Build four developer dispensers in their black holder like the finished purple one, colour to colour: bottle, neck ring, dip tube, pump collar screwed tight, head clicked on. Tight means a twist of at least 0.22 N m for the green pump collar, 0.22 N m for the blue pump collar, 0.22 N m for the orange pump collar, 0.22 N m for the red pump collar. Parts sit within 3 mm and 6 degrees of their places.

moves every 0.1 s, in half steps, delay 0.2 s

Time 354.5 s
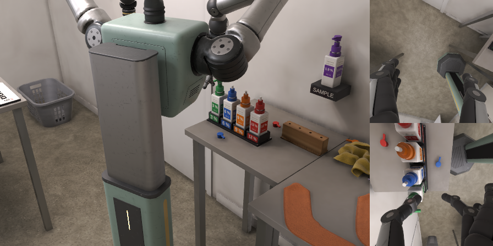C529 R529659624501600501420501439041t500470645i523602629m500529646r477594636e579555579 L435641689500600499585500447126t500576645i523426647m500426647r477426647e382546640

R505604464500568500500r500504497e519580523
R505602464501566502500r500504496e514582520
R503598464501564502500r500504496e516580513
R504580471500552500500e509568512
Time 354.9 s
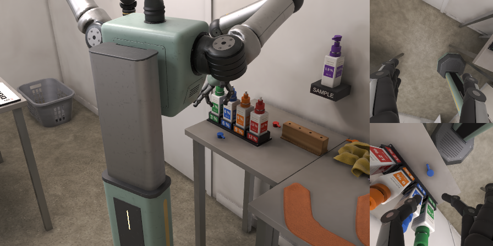C529 R530682616501600500400501490041t500470645i523602629m500529646r477599633e583571584 L435641689500600499585500447126t500576645i523426647m500426647r477426647e382547640

R503554480500536500500e505548507
R502528489502520499500
R502512493
hold
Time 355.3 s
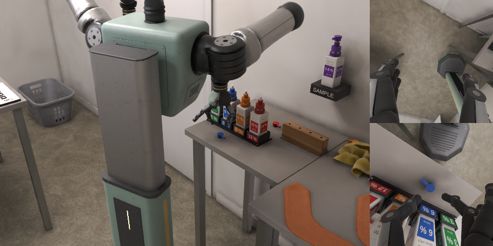C529 R530699610500600500404500529041t500470645i523602629m500529646r477599633e586585586 L435641689500600499585500447126t500576645i523426647m500426647r477426647e382546640

hold
R501508497
R502520499501496502500
R502532499
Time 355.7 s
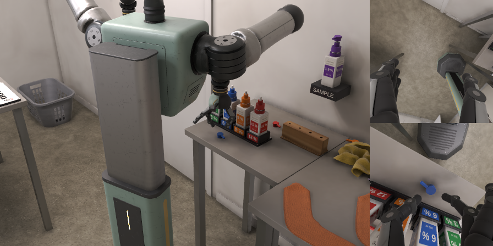C529 R530701610501600500405501532041t500470645i523602629m500529646r477599633e586587586 L434641689500600499585500447126t500576645i523426647m500426647r477426647e382546640

R504540499500496500500t500502500m500499500
R501534497500496500500t500505500m500496500
R500522496t500509500m500492500
R501510497t500511500m500489500
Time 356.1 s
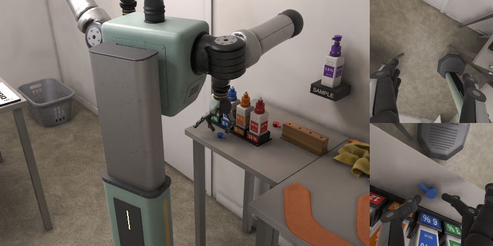C529 R531708610500600500405500530041t500470645i523602629m500529646r477599633e586592587 L435641689500600499585500447126t500576645i523426647m500426647r477426647e382546640

Rt500511500m500489500
Rt500505500m500496500
Rt500502499m500497499r500504497
Rt500507497i500498502m500488496r500501499
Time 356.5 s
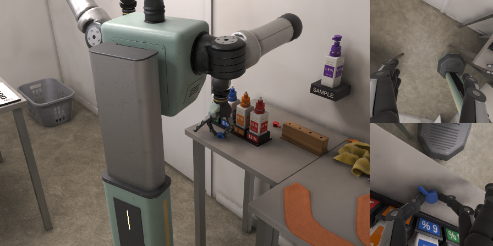C529 R531711610500600500404500529023t500479645i523602629m500520647r477599633e585594587 L435641689500600499585500447126t500576645i523426647m500426647r477426647e382546640

Rt500513494i500496504m500479491r500498502
Rt500514494i500494505m500478491r500494505
Rt500515494i500494505m500477491r500494505
Ri500494505r500494505
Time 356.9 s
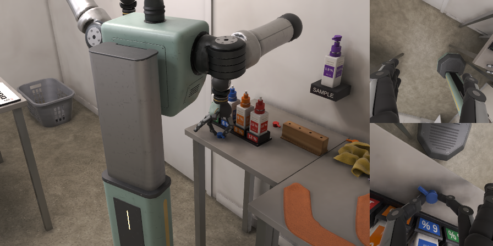C529 R531711610500600500404500529021t500481645i523601630m500519646r477600632e586594587 L435641689500600499585500447126t500576645i523426647m500426647r477426647e382546640

R499496498i500493505r500494504
R499484498i500493505r500495503
R501472497i500493504r500496503
R501466497i500493504r500494503
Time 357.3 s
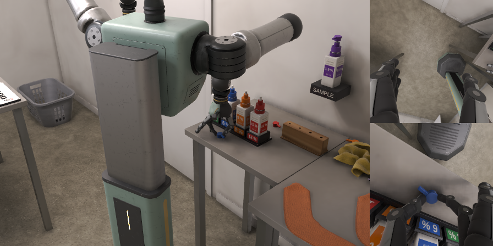C529 R531711610500600500404500529020t500481644i523594636m500519646r477592638e585594587 L435641689500600499585500447126t500576645i523426647m500426647r477426647e382546640

R500466496i500493504r500495503e500472496
R501476497i500493504r500498501
R501492497i500494503r500496502
hold
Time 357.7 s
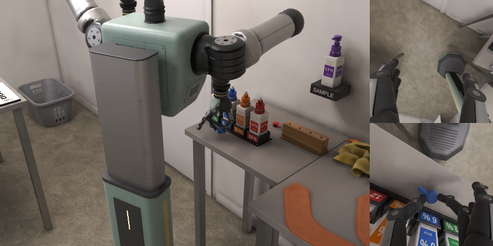C529 R531704610500600500404500529020t500481644i523585641m500519646r477585642e586589586 L435641689500600499585500447126t500576645i523426647m500426647r477426647e382547640

hold
R504486499500504500500i500497501r500497501
R509466496500512500500
R518436497500522500500r500497501
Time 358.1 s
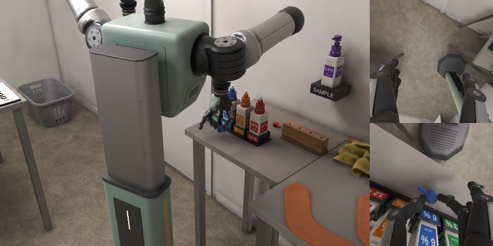C529 R531703610500600500404500529020t500481644i523580644m500519646r477582643e586588586 L435641689500600499585500447126t500576645i523426647m500426647r477426647e382547640

R523412498500530500500
R525396499500538500500e520430456
R525394499500544500500e514428454
R524390506500552500500
